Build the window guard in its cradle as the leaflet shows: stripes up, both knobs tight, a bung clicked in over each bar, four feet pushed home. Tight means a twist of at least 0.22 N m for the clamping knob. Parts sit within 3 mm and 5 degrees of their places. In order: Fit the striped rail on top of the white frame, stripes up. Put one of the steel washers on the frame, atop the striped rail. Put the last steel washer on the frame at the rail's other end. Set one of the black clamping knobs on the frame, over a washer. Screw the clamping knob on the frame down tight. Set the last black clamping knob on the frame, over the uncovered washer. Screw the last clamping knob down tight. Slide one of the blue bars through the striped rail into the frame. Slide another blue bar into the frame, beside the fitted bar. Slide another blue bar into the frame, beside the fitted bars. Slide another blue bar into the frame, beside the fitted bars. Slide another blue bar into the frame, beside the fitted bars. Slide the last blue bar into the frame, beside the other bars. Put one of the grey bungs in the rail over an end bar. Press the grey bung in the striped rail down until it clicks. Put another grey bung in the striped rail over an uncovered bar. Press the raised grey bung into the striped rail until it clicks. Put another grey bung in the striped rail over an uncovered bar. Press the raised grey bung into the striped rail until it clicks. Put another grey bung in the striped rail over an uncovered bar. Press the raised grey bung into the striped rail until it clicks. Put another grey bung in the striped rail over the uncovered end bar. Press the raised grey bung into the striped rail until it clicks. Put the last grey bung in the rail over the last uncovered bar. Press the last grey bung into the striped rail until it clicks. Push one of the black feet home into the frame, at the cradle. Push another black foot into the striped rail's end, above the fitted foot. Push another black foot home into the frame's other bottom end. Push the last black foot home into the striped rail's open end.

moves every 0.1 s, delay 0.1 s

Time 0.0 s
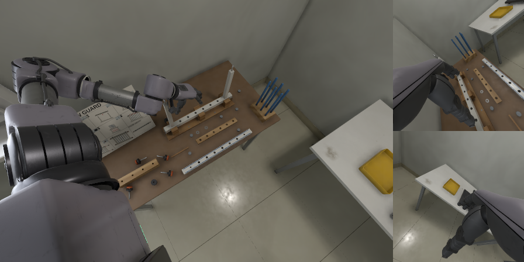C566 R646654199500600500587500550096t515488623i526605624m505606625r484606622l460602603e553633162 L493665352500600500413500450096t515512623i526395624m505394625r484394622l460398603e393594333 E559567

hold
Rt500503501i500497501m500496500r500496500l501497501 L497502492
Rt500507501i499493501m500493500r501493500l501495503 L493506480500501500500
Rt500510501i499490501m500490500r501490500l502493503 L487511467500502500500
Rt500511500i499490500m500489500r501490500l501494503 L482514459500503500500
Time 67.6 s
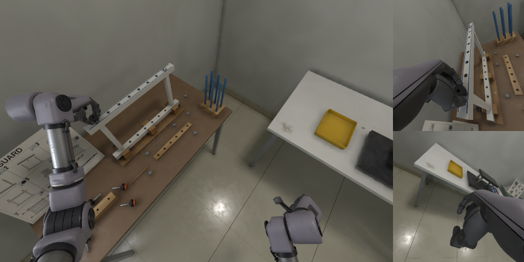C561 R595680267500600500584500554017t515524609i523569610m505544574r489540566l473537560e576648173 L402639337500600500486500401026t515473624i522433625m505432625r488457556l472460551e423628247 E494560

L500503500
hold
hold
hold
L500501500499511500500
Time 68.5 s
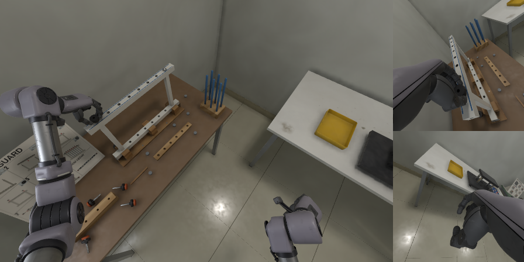C561 R595680267500600500584500554017t515524609i523569610m505544574r489540566l473537560e576648172 L402640337499600500429499430026t516474624i522433625m505433625r488457556l472460551e416618252 E494560

L498501501500554500500
L500501500500544499500
L502501498500523499500
hold
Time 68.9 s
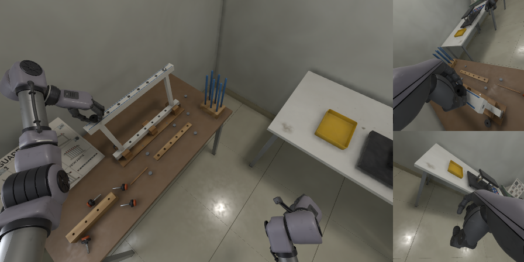C561 R595680267500600500584500554017t515524609i523569610m505544574r489540566l473537560e576648172 L402640337500600500404500472026t516474624i522433625m505433625r488457556l472460551e417597265 E494560

hold
hold
L500500500500500500500
hold
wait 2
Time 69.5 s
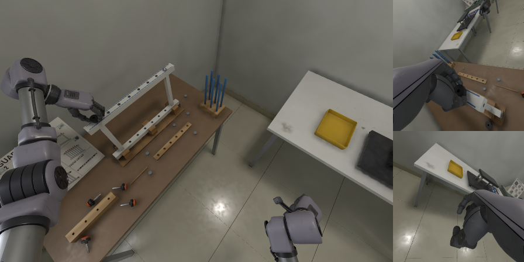C561 R595680267500600500584500554017t515524609i523569610m505544574r489540566l473537560e576648172 L402640337500600500404500473026t515474624i522433625m505432625r488457556l472460551e417596265 E494560

Lt500488497i500506499m500505498
L500501501t500498500i500501500m500501500
Lt500501500i500499500m500499500
hold
Lt500500499i500499500m500499500
L500501500t500501500i500499500m500499500
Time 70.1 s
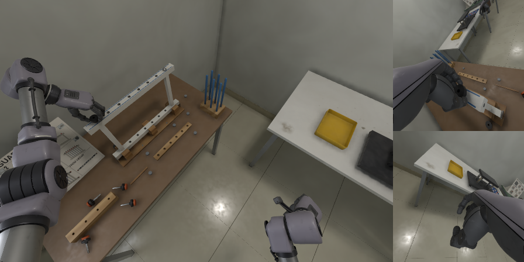C561 R595680266500600500584500554017t515524609i523569610m505544574r489540566l473537560e576648172 L402640337500600501404500473030t516476624i522431625m505431625r488457556l472460551e417596265 E494560

Lt500504500i500496500m500496500
Lt500506500i501494500m500495500r500502504l500501503
Lr500501505l501502505
Lt499502500r500500506l501502506
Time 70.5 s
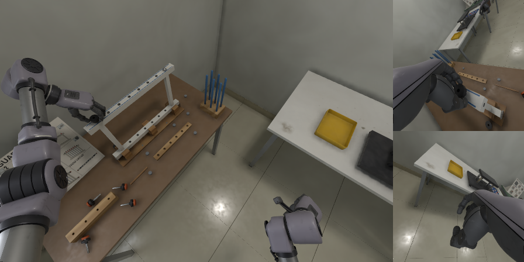C561 R595680266500600500584500554017t515524609i523569610m505544574r489540566l473537560e576648172 L402640337500600500404500473038t516480624i523427625m505427625r488459558l472461552e417596265 E494560

Lm500499500r500501506l500501505
Ll500500504
L499500500499495500500r500501503
L499500500499483500500
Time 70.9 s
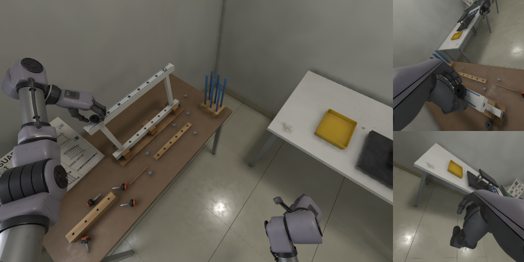C561 R595680267500600500584500554017t515524609i523569610m505544574r489540566l473537560e576648172 L402640337500600500404500472041t515481624i523425625m505425625r489460565l473462558e417596265 E494560

L500501500500473500500r500500501
L502501499500467500500
L502501499500460499500
L501500500500450499500
